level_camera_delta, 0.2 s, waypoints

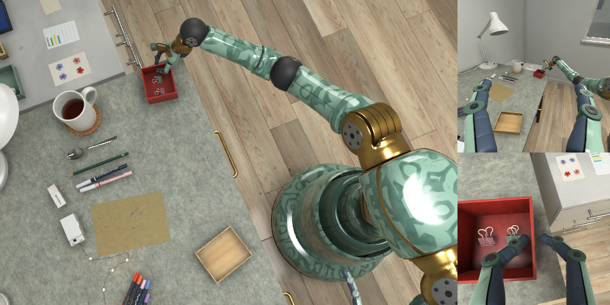R -191 1014 479, -62 77 -14, -23 -1 97, 11, tips 0 -10 97, 0 11 96. L 157 707 -71, -65 7 76, 76 0 65, 83, tips 0 50 96, 0 -49 97. Camera 1047, 0 97 23, 100 0 0

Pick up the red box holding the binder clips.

R500500500500500500492t500505500i500496500 L500500500500500500500
